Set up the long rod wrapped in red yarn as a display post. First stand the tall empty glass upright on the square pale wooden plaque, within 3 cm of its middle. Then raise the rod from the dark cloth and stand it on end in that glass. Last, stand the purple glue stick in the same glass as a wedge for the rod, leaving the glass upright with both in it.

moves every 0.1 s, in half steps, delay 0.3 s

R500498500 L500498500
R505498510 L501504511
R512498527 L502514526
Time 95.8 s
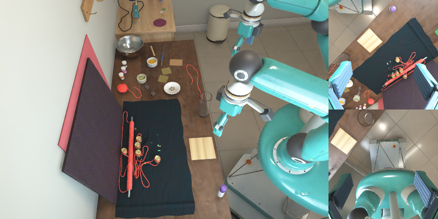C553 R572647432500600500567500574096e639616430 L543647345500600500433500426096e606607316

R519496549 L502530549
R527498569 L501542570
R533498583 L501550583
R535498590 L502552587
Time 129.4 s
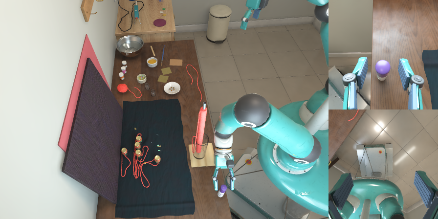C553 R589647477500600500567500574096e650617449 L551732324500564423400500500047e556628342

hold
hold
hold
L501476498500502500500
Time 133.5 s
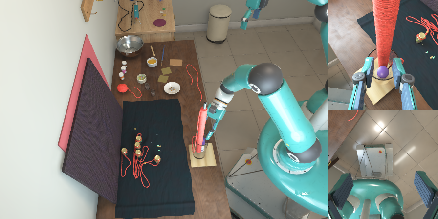C553 R589647477500600500567500574096e650616449 L535714374455564438419501559032e570620366

L508482509502500501512
L516466520502500501540
L528448537500500500540
L538438549498500499540
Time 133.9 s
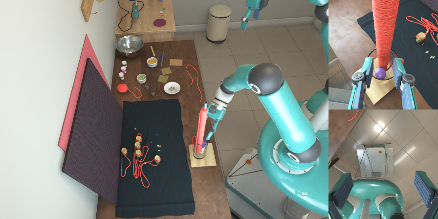C553 R589647477500600500567500574096e650617449 L535714374455564438419501559032e570621366

L541436554500500500540
L539442552500500500538
L531454540
L521470526
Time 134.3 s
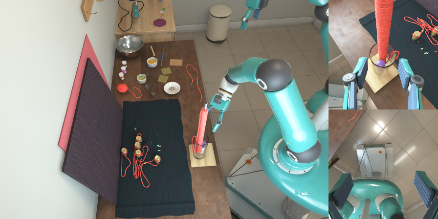C553 R589647477500600500567500574096e650617449 L540704382455564438419500559058e576617367

L509486511
hold
L501498498
hold
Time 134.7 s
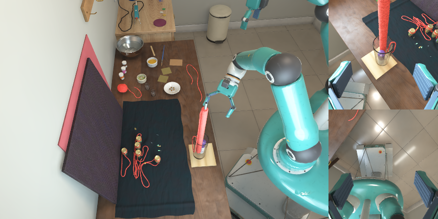C553 R590647477500600500567500574096e650617449 L547694391455564438419500559096e582615369

hold
hold
hold
hold
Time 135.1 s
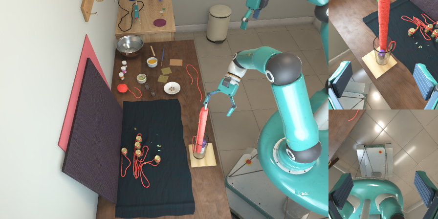C553 R589647477500600500567500574096e650617449 L547694392455564438419500559096e582615369

hold
hold
hold
hold
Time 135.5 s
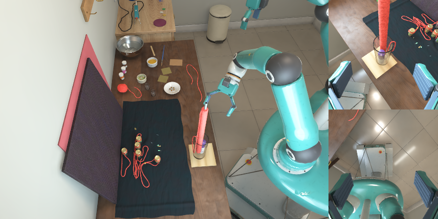C553 R589647477500600500567500574096e650617449 L547694392455564438419500559096e582615369

hold
hold
hold
hold
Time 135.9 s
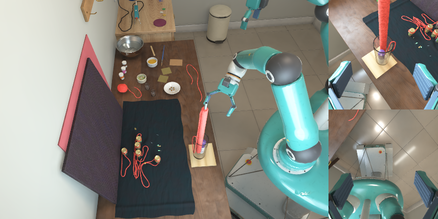C553 R589647477500600500567500574096e650617449 L547694392455564438419500559096e582615369

done
